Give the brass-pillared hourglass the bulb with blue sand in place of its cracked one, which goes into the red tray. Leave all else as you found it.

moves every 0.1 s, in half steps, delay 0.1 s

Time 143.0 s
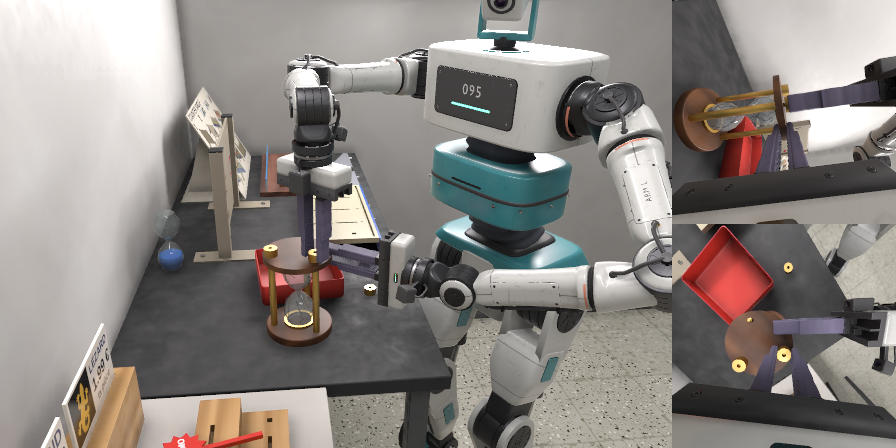C525 R491618472500600500584500445024e485555547 L493622485412500548500400500010e616598421

R500500500500440500500
R500500500500480500500
hold
R500500500500500500500
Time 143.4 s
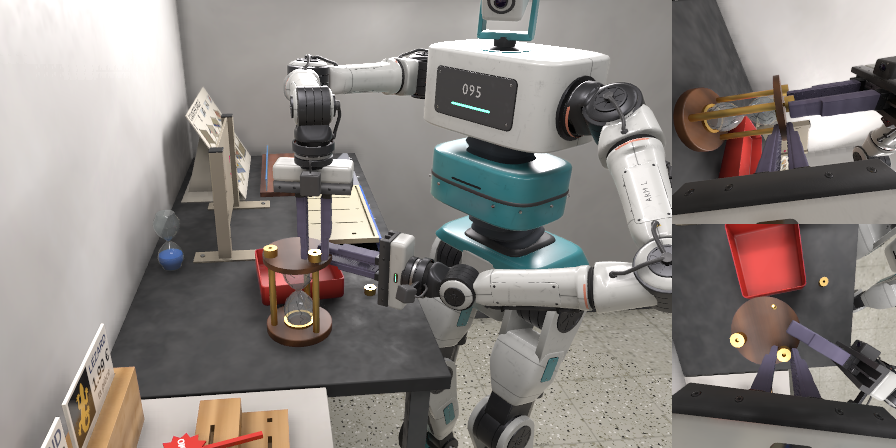C525 R491618472500600500599500489024e485555547 L493622485412500548500400500010e616598421

hold
R500498500
R502496502
R502492500
R500490500
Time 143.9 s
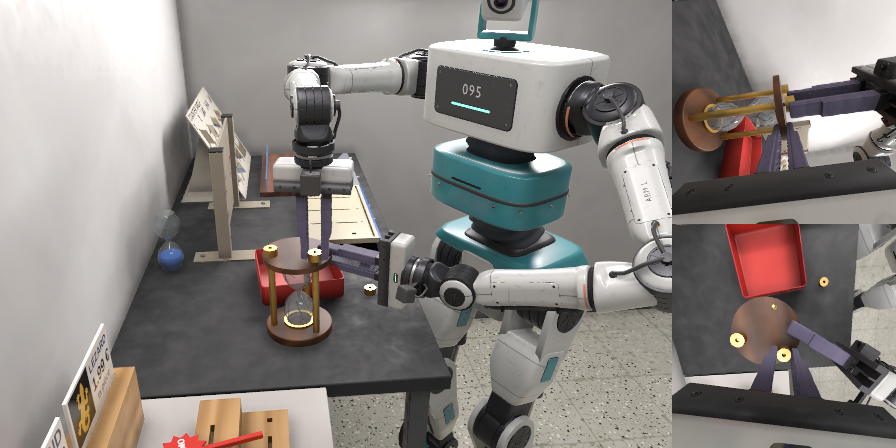C525 R491618472500600500599500489024e485555547 L493622485412500548500400500010e616598421

R500492500
hold
R500498500
hold
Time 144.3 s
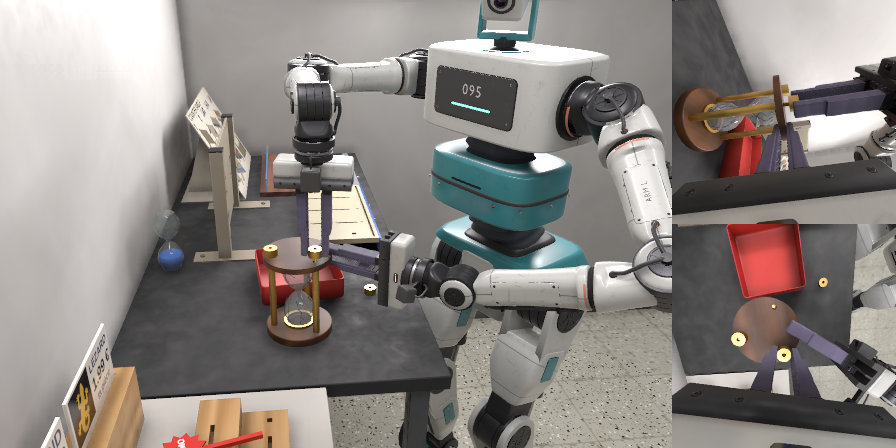C525 R491616472500600500599500489024e485554547 L493622485412500548500400500010e616598421

hold
R500488500
R496476504500504500500
R479474519500526500500
R456480537500552500500
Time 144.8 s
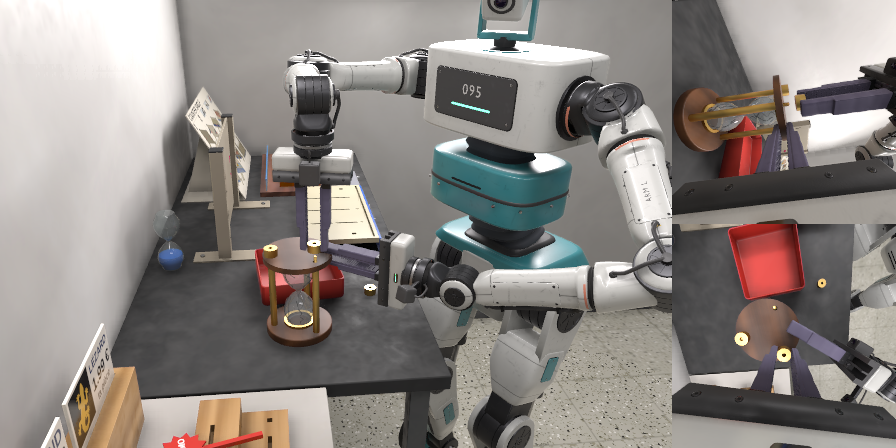C525 R490613473500600500599500485024e485553547 L493622485412500548500400500010e616598421

R435488554500576500500
R423496564502592500500
R420500569502598498500
R420500569500600500500
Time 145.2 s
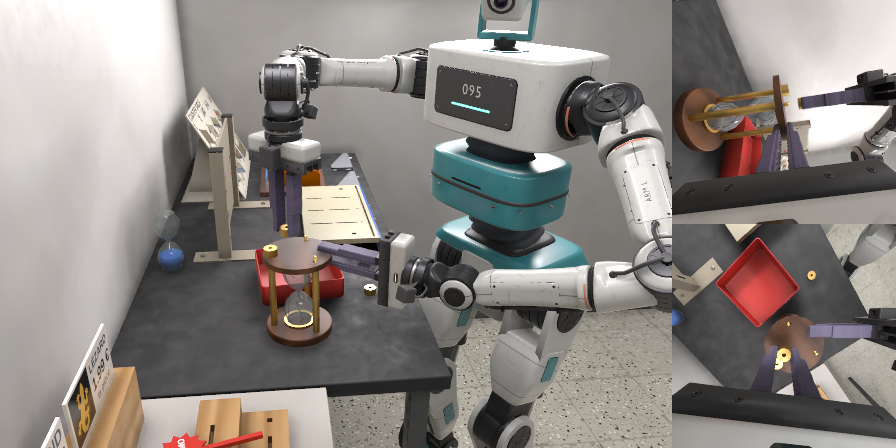C525 R475611485500600500573500431024e480551558 L493622485412500548500400500010e616598421

R420502569500600502500e481496561
R423504564500600500500e487492555
R435516554500600500500e490504543
R446530545502600502500e494514534
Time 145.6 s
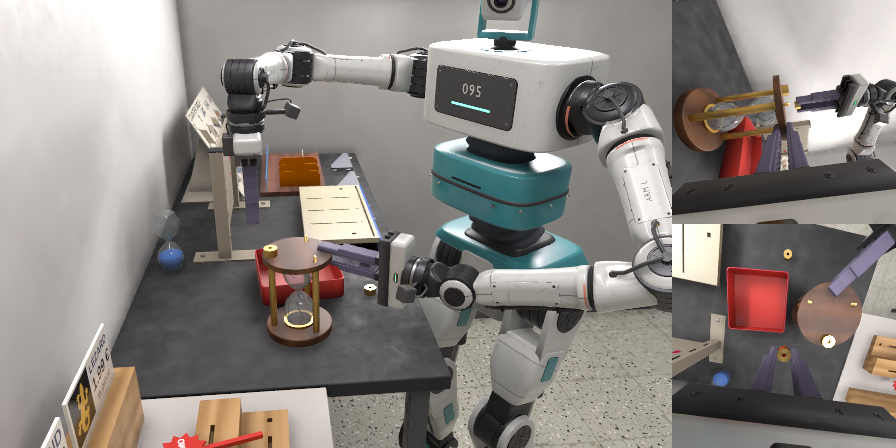C525 R458612500500600500505500400024e476551571 L493622485412500548500400500010e616597421

R462548532502602502500
R473562522500602500500
R483568513500602500500
R485570511500602502500
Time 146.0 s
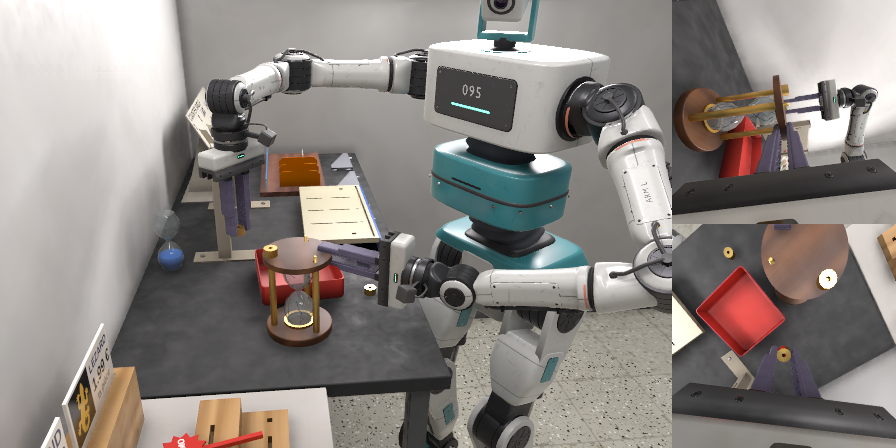C525 R450624506501600501434501425024e475555576 L493622485412500548500400500010e616598421

R487572511500602502500
R487574511498604500500
R487574511498604500500
R487572511500600502500
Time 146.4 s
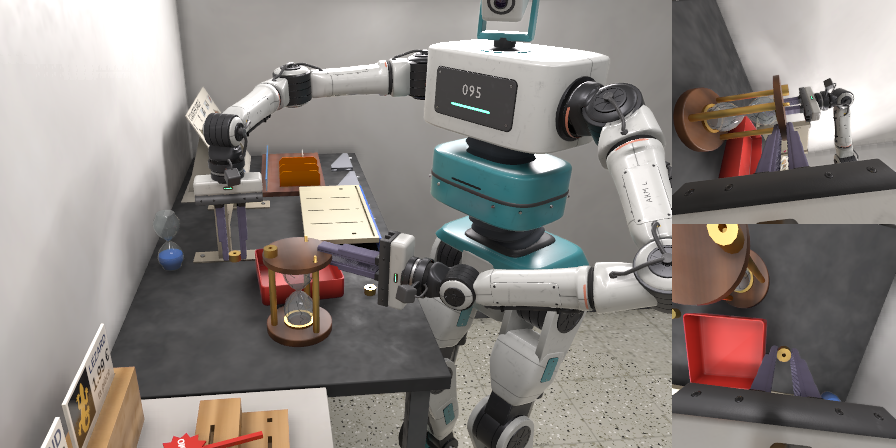C525 R447640508501600500400501494024e475563578 L493622485412500548500400500010e616598421

R488570509500584502500
R494566506500564500500
R496554504500536500500
R498540500
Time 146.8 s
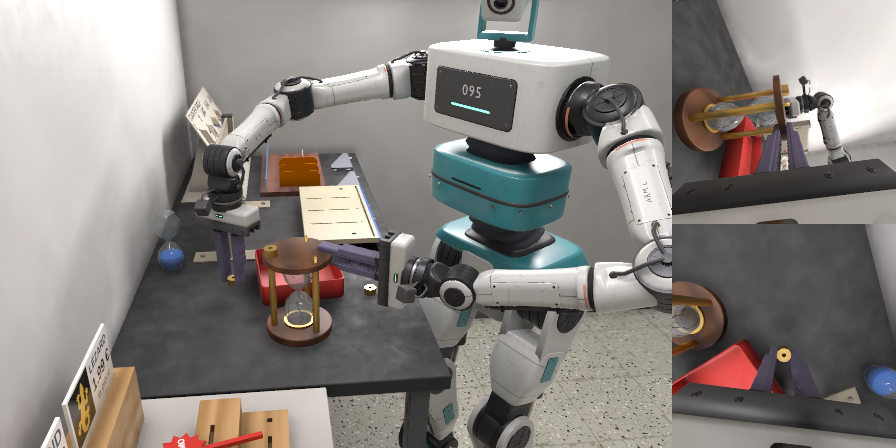C525 R445655510501600500413501549024e476571577 L493622485412500548500400500010e616598421

R500526500
R500518500500500500513
R500508500
hold
